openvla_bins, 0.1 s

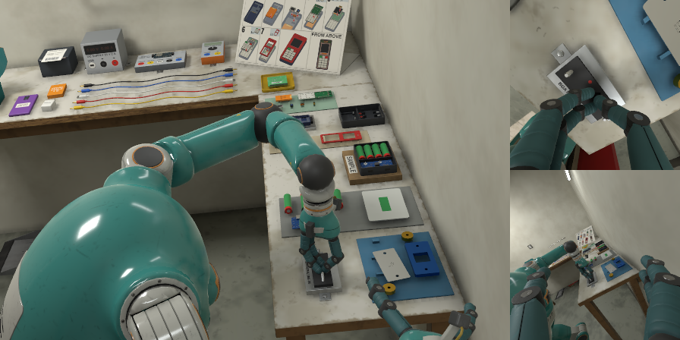R 242 192 1008, 8 -47 88, 94 33 9, 126, tips 0 -75 146, 12 74 147, -12 74 147. L 145 205 1475, 11 86 51, 79 24 -57, 0, tips 0 7 145, 12 -9 147, -12 -3 145. Base. Camera 995, -11 -85 -52

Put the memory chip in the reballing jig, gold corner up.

128 128 128 128 128 128 255 128 128 128 128 128 128 128 128 128 128 126 127 128 128 128 0 128 128 128 128 128 128 128 128 128 128 128 128
